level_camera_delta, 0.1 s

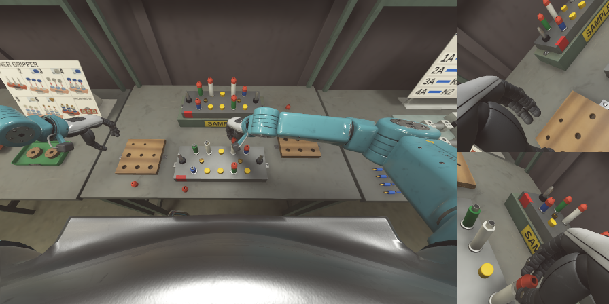R 24 497 344, -3 100 -1, -49 -1 87, 14, tips 16 32 123, 24 61 125, 6 62 125. L -421 443 304, 0 100 0, -23 0 -97, 45, tips 15 -16 124, 24 -77 125, 7 -77 125. Base. Head 0 60. Camera 635, 0 87 50, 100 0 0

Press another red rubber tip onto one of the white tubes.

R499508500500500501486t504528488i497485494m500486494 L500500500500500500499t500500500i500500500m500500500 B500500500
